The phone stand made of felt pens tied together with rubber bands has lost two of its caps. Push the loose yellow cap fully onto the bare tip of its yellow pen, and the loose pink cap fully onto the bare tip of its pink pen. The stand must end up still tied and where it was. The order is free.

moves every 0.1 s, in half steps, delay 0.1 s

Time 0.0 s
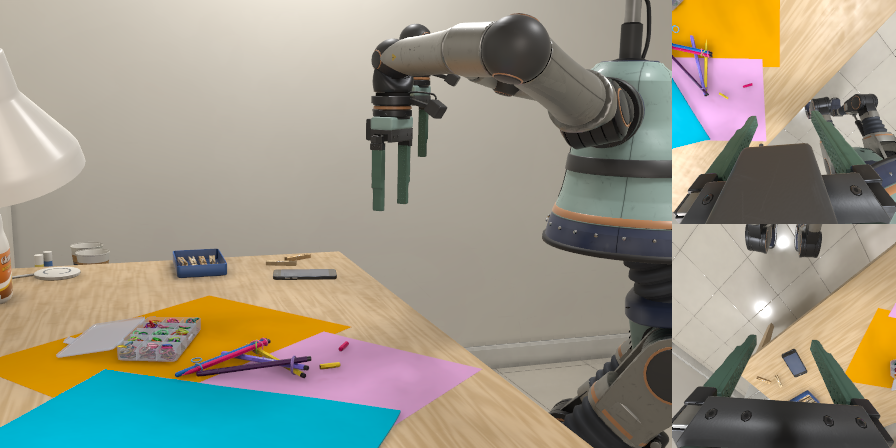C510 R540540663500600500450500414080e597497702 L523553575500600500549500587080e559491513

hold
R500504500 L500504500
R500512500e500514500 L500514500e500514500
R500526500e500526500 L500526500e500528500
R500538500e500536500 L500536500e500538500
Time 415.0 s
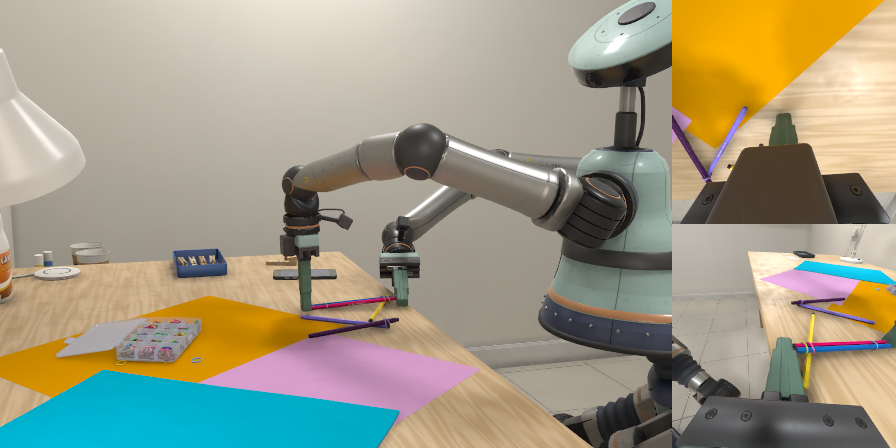C510 R532605613497536407400501503000e591548692 L486607607503600501469500595000e534528559

R495498502499502502500 L505506502
R496500500 L504504502499500497500
R497500501500500500500 L502504501
R497500501
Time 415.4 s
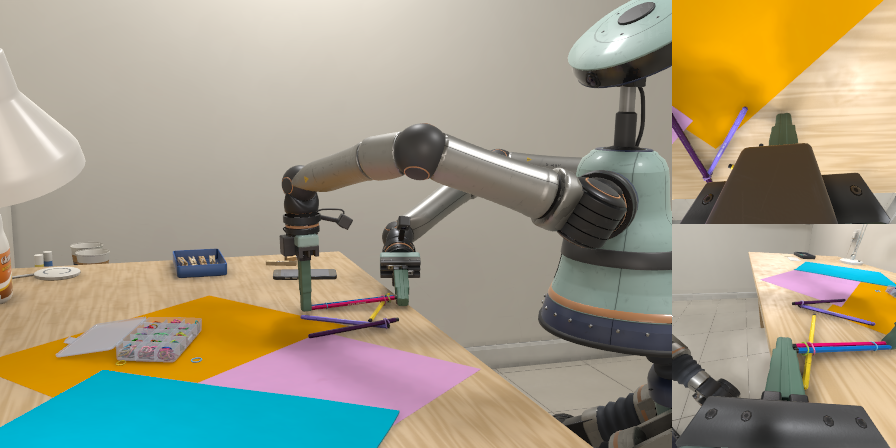C510 R532604613497536407400501503000e591548692 L486607607503600501469500595000e534528560

hold
hold
hold
hold
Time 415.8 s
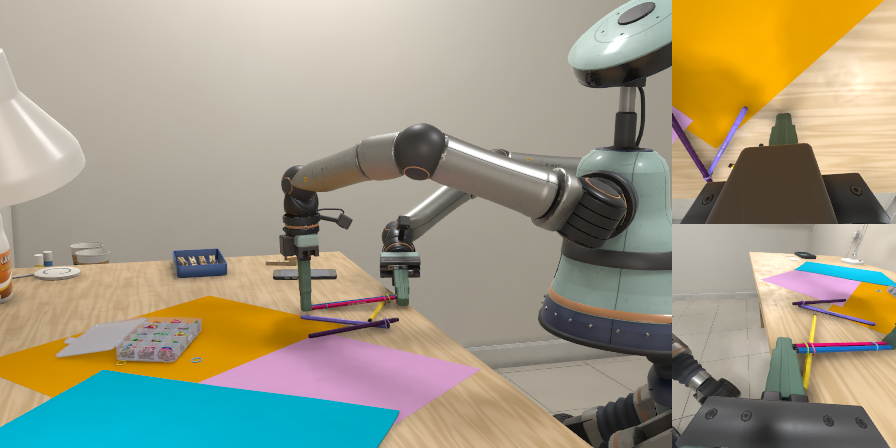C510 R532604614498536407400501503000e591548692 L486607607504600501469500595000e534528560

hold
hold
hold
hold
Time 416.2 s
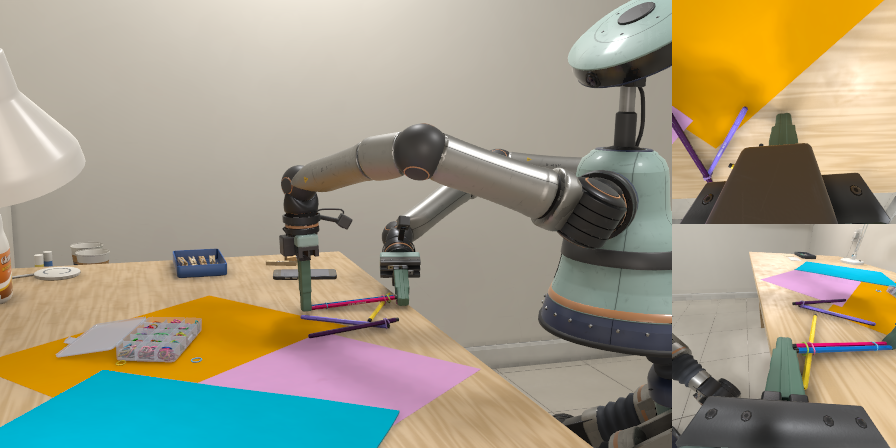C510 R532604614498536407400501503000e591548692 L486607607504600501469500595000e534528560

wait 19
R502500501 L497500501
R506500501 L494496499
R513496499 L497484501501502503500
R515492500 L509472504
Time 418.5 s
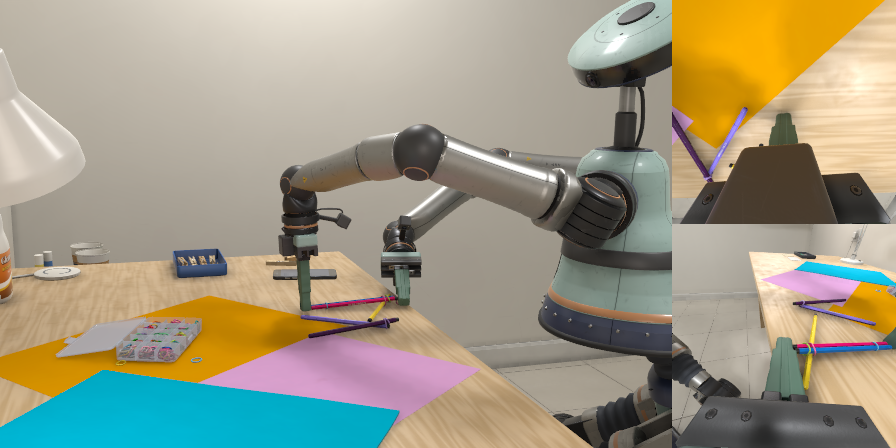C510 R533604614497536407400501503000e592548693 L485607607504600501469501595000e534528560

R509494500 L528468506499502502500
L544474509499504502500
L552482512499504502500e518466484
L558488512499502502500
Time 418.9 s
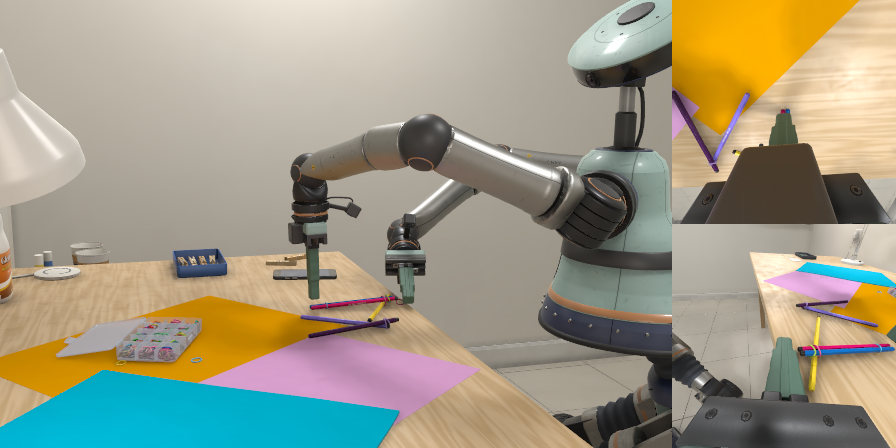C510 R534603614497536407400501503000e592546695 L491601609502600501471500596000e536524557

R502500501 L560496513499502502500
L557502510499502502500
R500500500 L544506509499502502500
L530508507e501502492
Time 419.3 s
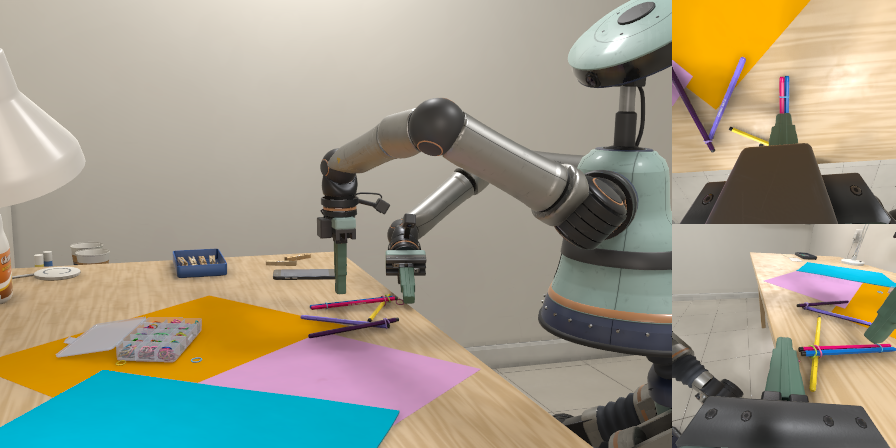C510 R535603614497536407400501503000e592546695 L503600612501600500473500596000e540518554

L516506503500502500500e499508493
hold
hold
hold
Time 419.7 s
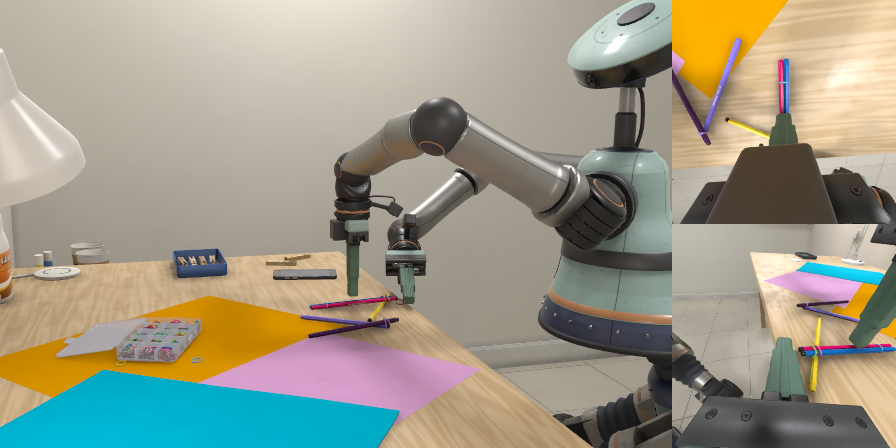C510 R535603614497536407400501503000e592546695 L508601612500600500474500597000e540518553

hold
L500500500
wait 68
L500500500500502500519
L500498500500510500500
L500498500500518500500
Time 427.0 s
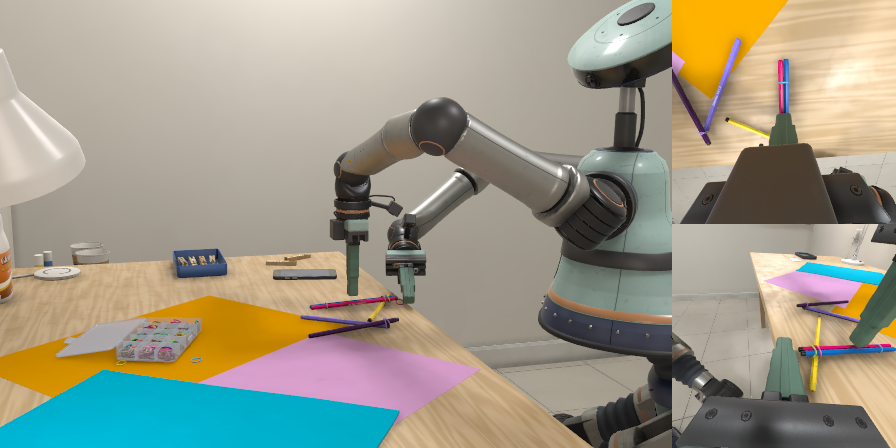C510 R535603614497536407400501503000e592546695 L508601612500600500475500597000e540518553

L501496498500526500500
L503496499500534500500
L504496500500538500500
L505498498500536500500
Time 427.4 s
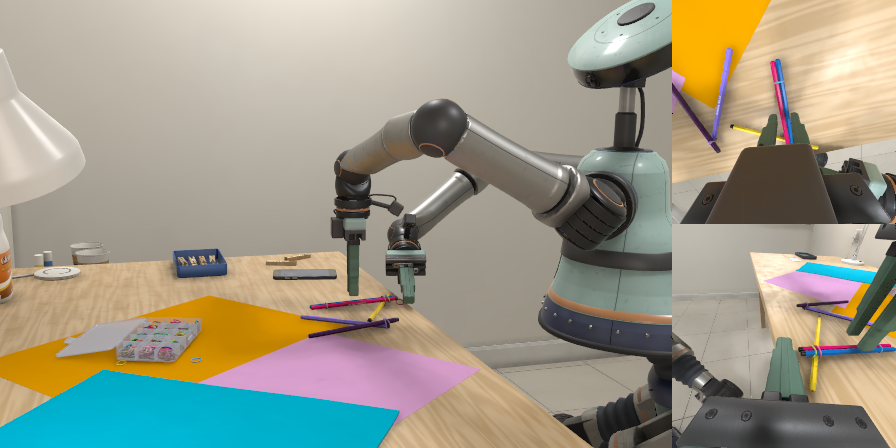C510 R535603614497536407400501503000e592546695 L508600612500600500494500600019e540519552

L506498496500536500500
L506498496500536500500
L508498497500536500500
L509498495500538500500
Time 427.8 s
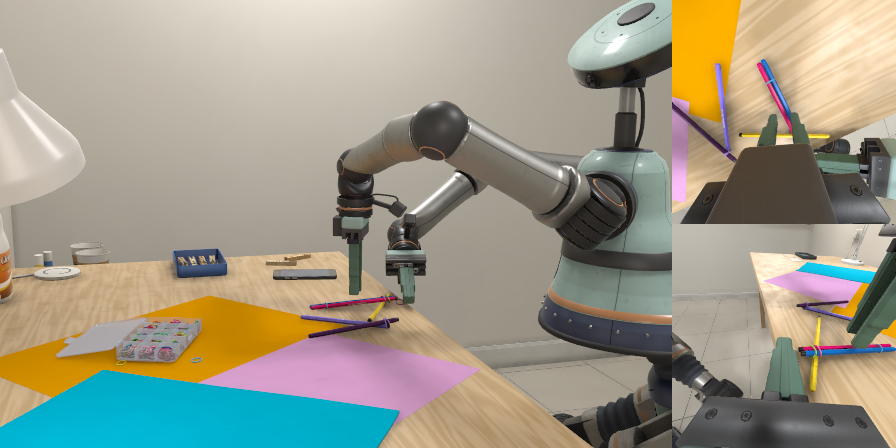C510 R535603614497536407400501503000e592546695 L509600612500600500521500598019e540520550

L509498495500538500500
L509498495500536500500
L511500496500536500500
L511500494500536500500
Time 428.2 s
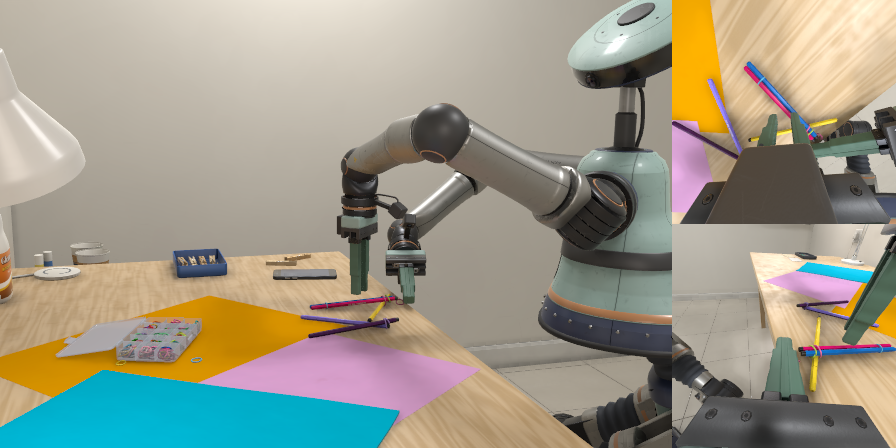C510 R535603614497536407400501503000e592546695 L511599611500600500548500588019e540520548

L511500494500536500500
L509500495500536500500
L511500496500536500500
L511500494500536500500
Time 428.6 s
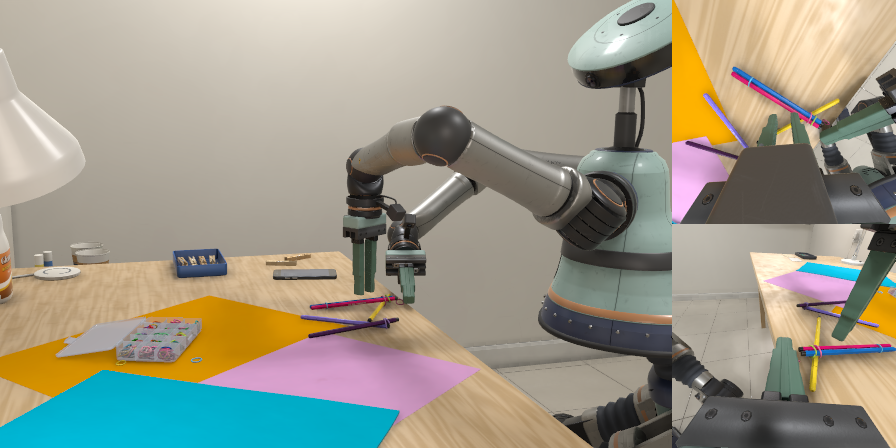C510 R535603614497536407400501503000e592546695 L513599610500600500570500572019e541521546

L510500493500536500500
L510502493500536500500
L511504496498536499500
L511502496498536499500
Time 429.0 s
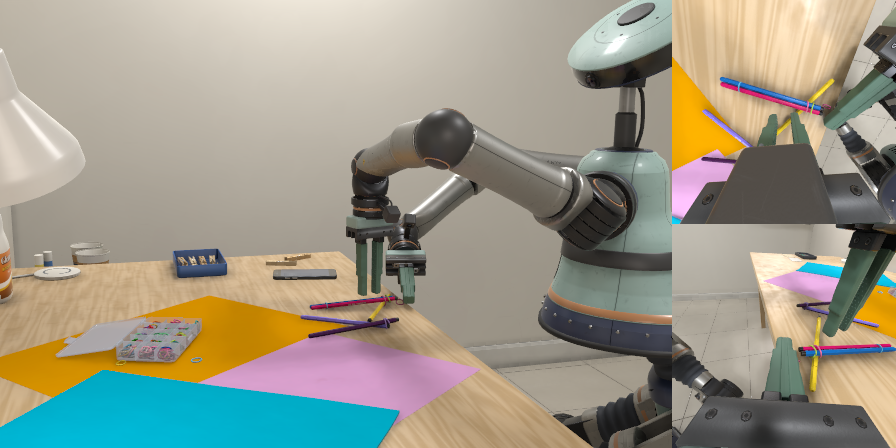C510 R535603614497536407400501503000e592546695 L516600608500600500587500550019e541522543

L511502496500538500500
L509504495502538501500e497516488
L506504496500536500500e496514489
L506506496501536498500
